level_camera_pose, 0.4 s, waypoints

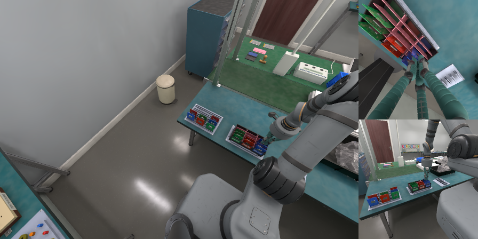R 500 730 308, 0 100 0, 56 0 83, 5. Base. Camera 1584, 0 84 54, 100 0 0
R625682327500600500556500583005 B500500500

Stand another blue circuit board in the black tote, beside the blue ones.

R625686327500600500556500583001
